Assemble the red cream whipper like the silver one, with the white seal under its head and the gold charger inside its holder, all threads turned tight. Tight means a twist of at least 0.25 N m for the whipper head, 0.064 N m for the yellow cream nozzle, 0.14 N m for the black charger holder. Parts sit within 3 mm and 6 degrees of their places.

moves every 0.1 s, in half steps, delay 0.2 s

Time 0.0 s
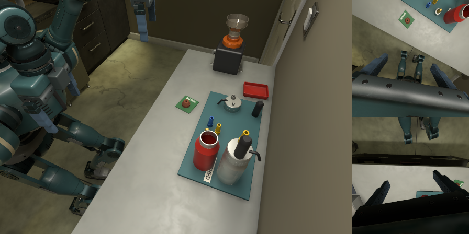C550 R431592334499600500511500599110e386555277 L478570395500600500489500401110e423551431

hold
B500501497
B501504490
B502508481
B502513472
B503517462
B504520453
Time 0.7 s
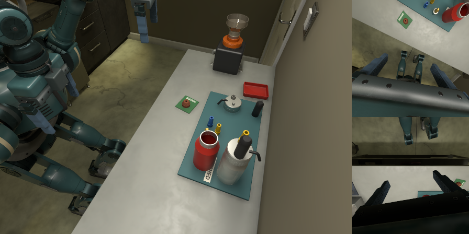C550 R430592333499600500516500599110e382555278 L480571392500600501484501401110e426551430

B505523446
B505526439
B506528433
B507530429
B507532426
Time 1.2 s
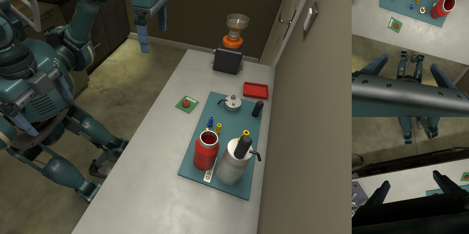C550 R424592331499600500535500594110e368555285 L484571380500600501465501406110e437551428

B507533423
B508533421
B508534420
B508534421
B508533423
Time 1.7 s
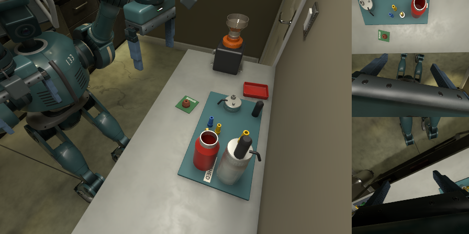C550 R413592331499600500563500578110e344555307 L485571358500600501437501422110e457551417

B507531426
B506529431
B506527437
B505524443
B504521450
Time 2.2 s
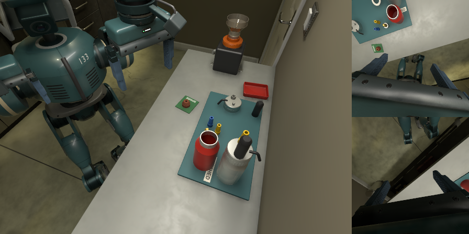C550 R404592333499600500580500559110e333555325 L481570341500600501420501440110e468551407

B504518459
B503514467
B502510476
B501506486
hold
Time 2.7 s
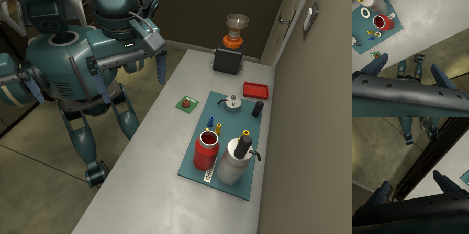C550 R400592336499600501589500545110e327555341 L477571331500600501411500455110e475551397

hold
hold
hold
hold
R513502500502500492494 L508508502500486500462
R528506501505502484500 L519516506500468500500e526500515
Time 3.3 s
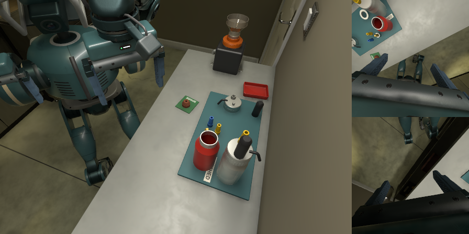C550 R399592336499600501590500544110e326555343 L476571330500600500410500456110e476551395

R549510503512504471500 L532526512500440500500e544500526
R570512503516506457500 L541532521500414500500e549496537
R579512503519508447500 L546534527500396500500e553498544
R581508502521508441500 L546534530500388500500e550502543
R581504502522510440500 L543534529500386500500e547506541
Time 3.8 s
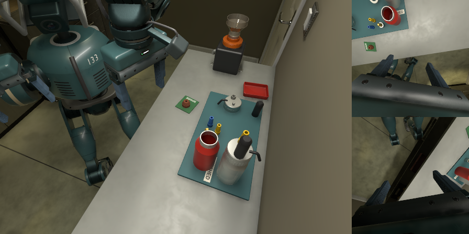C550 R410594337521598508589478540107e325558340 L482576333501600501437501422079e484551401

R578502501526512443500 L543530529500386500500e545508537
R578502501528514442500 L543528529500384500500e544512535
R580500500531516443500 L542528527500384500500e540514533
R581500499538516443500 L541528526500382500500e539516531
R584500500543516445500 L543528525500382500500e538518529
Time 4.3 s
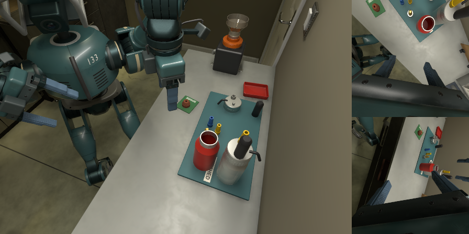C550 R434595338572565524563424517104e319573330 L495585342501600501549500413072e499553414

R590502499549518448500 L543530525500384500500e533518528
R600504496560518452500 L545530524500384500500e533520528
R613508494571518464500 L546530523500386500500e536524524
R622514491583518478500 L548534522500384500500e535528522
R626522494588516496500 L552534520500384500500e527524522
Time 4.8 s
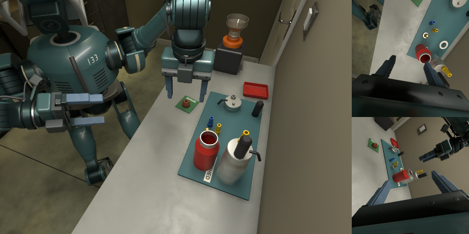C550 R459596338595512527521408466104e334592315 L507593349501600500600499504072e509559422

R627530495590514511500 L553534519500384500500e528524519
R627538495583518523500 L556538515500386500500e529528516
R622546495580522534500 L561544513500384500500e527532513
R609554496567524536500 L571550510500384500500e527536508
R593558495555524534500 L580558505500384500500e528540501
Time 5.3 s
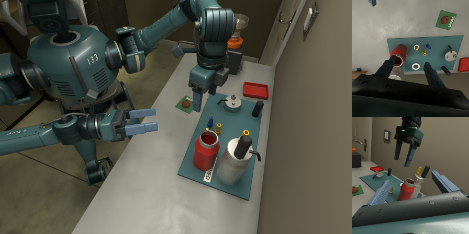C550 R493604337599504513513462408104e368595314 L522604354500600500542500591072e517567427

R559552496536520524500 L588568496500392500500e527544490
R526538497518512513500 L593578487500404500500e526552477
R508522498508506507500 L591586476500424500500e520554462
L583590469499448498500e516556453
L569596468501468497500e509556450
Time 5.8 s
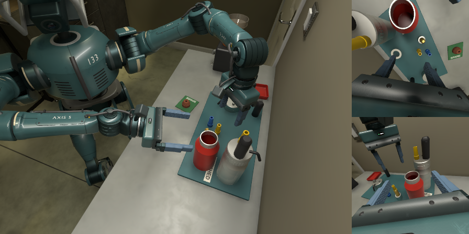C550 R510617336597524501501500400104e384586322 L545622353499600500446500584072e524580422

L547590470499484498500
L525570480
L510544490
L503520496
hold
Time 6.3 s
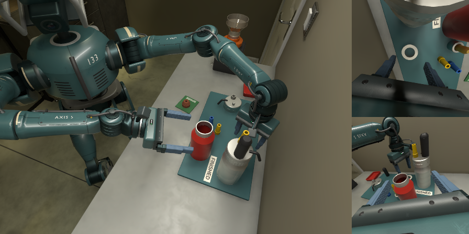C550 R510617336597525501501500400104e384586322 L559645346500600500429500570072e526591413

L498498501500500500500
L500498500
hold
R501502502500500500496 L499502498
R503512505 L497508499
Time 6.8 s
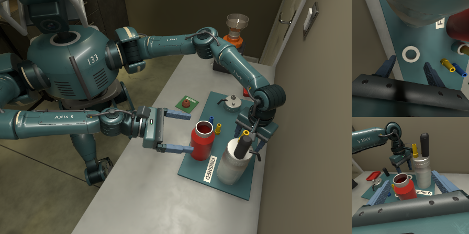C550 R510617336597525501501500400104e384586322 L560646346500600500429500570072e526591413

R507526512 L497516499
R512550523 L499522498
R518570533 L499524498
R535578536 L497526499
R552572529 L497528499
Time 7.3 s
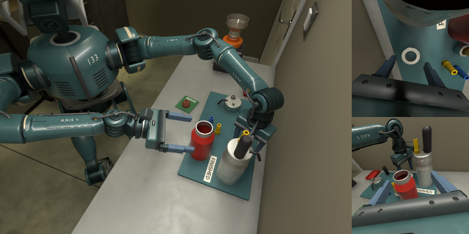C550 R512625340597525501501500400100e388596321 L559650346500600500429500571072e526593413

R552550517 L499524498
R543522504 L500516500
R528508501 L498510501
R514504501 L500508500
R504502500
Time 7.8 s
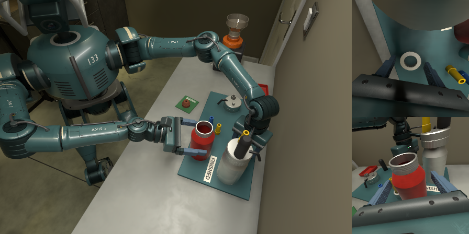C550 R524638346597524501501500400100e400607326 L559656345500600500429500571072e527595414

R501500497
hold
R500500500500500500463 L500500500500500500476
R500500500
hold
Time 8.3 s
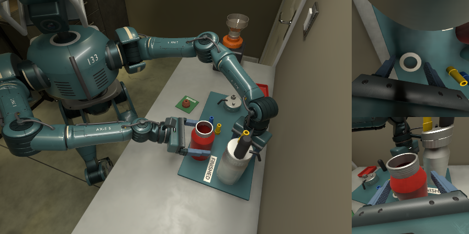C550 R525639346597524501501500400100e401607327 L559656345500600500429500571072e527595413

hold
hold
hold
hold
hold
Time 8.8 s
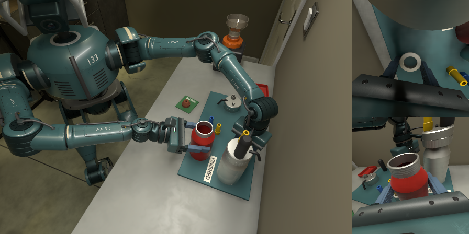C550 R525639346597524501501500400075e401607327 L559656345500600500429500571052e527595413

R499492498 L500492500
R496482500 L496478502
R475460504 L485452515
R446448506 L469430530500498500500
R411462507 L444420544500496500500
R389494510 L425420551501496502500e503460569
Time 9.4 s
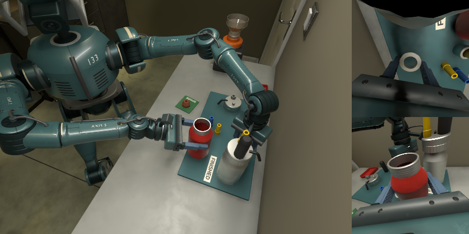C550 R519632346597525501501500400075e396600324 L555647349500600499429501570052e527591419

R396526508 L412422547501496502500
R418546508 L405426539501494502500
R454550504 L399428527501494502500
R485542501 L395430516504494503500
R500526500 L391436500504494503500
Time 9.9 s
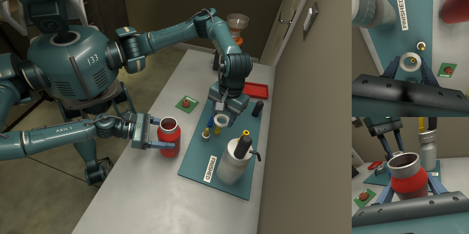C550 R496638347597524501501500400075e377606314 L531626360501600499425501567052e526582435

R500512500 L387440484501494502500
L387448468500494500500e464448458
R500506500 L394460455e457448446
L407482445501496502500
L425504445
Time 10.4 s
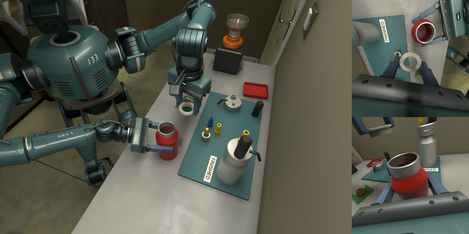C550 R496641347597524501501500400075e377609314 L502611354501600500422501563052e518569426

L459516465
L488518486
L501512497498500501500
hold
L500500500
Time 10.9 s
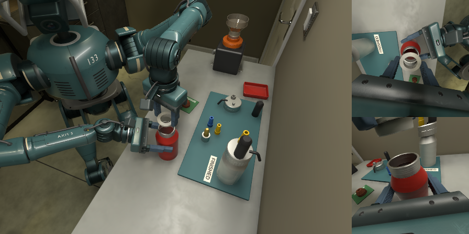C550 R496641347597524501501500400075e377610314 L491613346500600500421500562052e514567417

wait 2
L500502500
L499506503
L499518503
L501528502
L500536500
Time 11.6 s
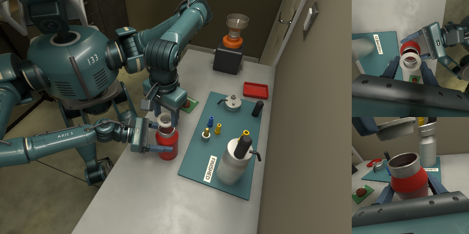C550 R496641347597524501501500400075e377610314 L491615347500600500421500562052e515568417

L500536500
L500526500
L500514500500500500510
L502506499500500500508
hold
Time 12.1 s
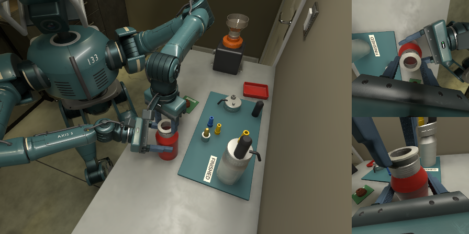C550 R496641347597524501501500400075e377610314 L491622347500600500421500562052e517570417

hold
L500498500
L500494500
L500488500
L500486500
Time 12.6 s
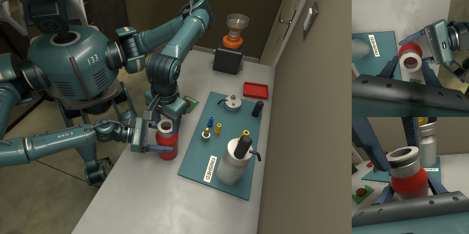C550 R496641347597524501501500400075e377610314 L491623347500600500421500562060e517570417

L500488500
L500492500
hold
hold
L500502500500500500479
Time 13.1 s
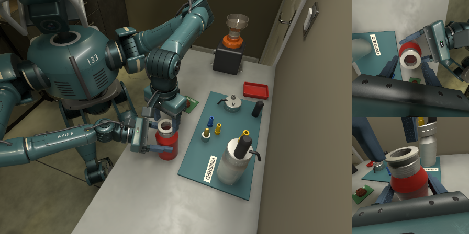C550 R496641347597524501501500400075e377610314 L491620347500600500421500562060e516569417

hold
hold
hold
hold
hold
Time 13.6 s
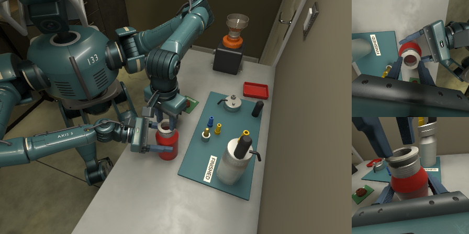C550 R496641347597524501501500400075e377610314 L491620347500600500421500562039e516569418

L500506500
L500514500
L500524500
L500528500
L502532499
L500530500
hold
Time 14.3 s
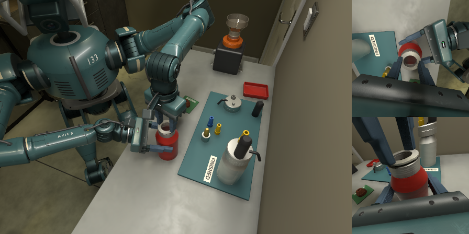C550 R496641347597524501501500400075e377610314 L491623347500600499421501562039e517571418

hold
L499516498
L503500501
L521472514e501490522
L545448533500504500540
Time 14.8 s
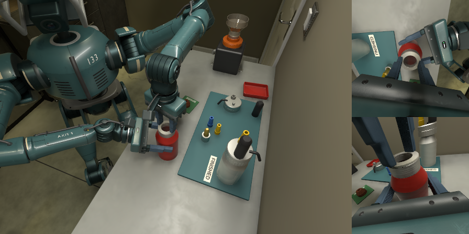C550 R496641347597524501501500400075e377610314 L491623347500600500421500562039e517571417

L571458557498508501540
L593486572500508500540
L603506578502510499540
L602516577502512499533
L602524579500514500500
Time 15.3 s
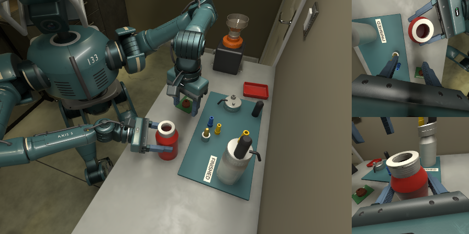C550 R496641347597524501501500400075e377610314 L509615361500600500425500566065e522573431

L602528579500514500500e519558574
L601532578502514499500e512556569
L599536574502514499500e507556560
L599544574502512499500
L596550573501510497500
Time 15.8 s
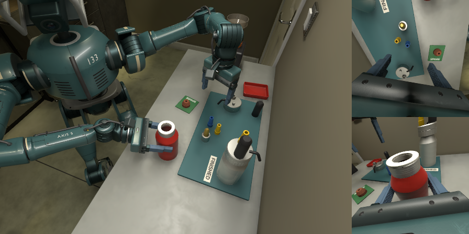C550 R496641347597524501501500400075e377610314 L536622383499600499434500575094e528589452

L585556565501510497500
L572558554502508499500
L548550535502504499500
L523538517501502497500
L507520505
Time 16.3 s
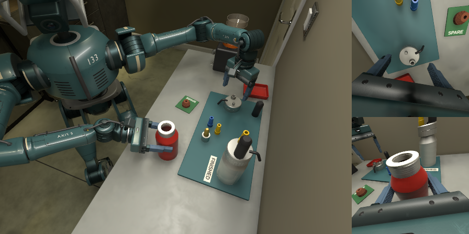C550 R496641347597524501501500400075e377609314 L559638401499600500441500581094e528606465

hold
hold
L499512498
L498528496
L498546496
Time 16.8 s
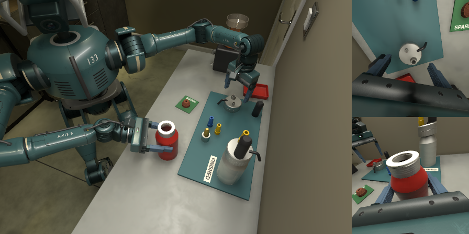C550 R496641347597524501501500400075e377609314 L560640401500600500441500581094e528608466

L498558496
L499556498
L500540500
L500524500
L500512500
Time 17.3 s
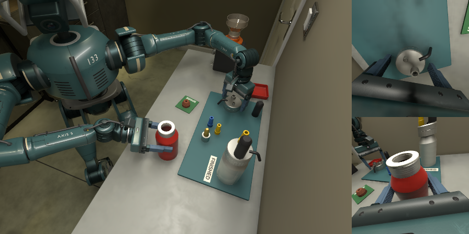C550 R496641347597524501501500400075e377609314 L559654401500600500441500581094e527611468

L502504499
hold
hold
L500500500500500500465
hold
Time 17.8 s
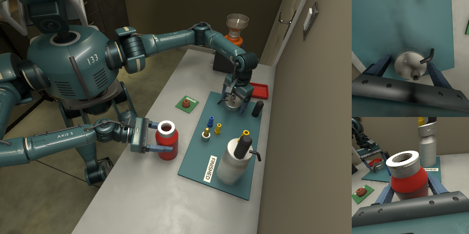C550 R496641347597524501501500400075e377610314 L559656401500600500441500581094e527612468

hold
hold
hold
hold
hold
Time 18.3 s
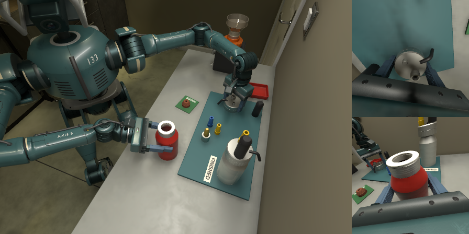C550 R496641347597524501501500400075e377610314 L559656401500600500441500581072e527612468

hold
L500494500
L496484497
L483464484500498500500
L463446470500496500500
L441436454500496500500
L426434442500494500500
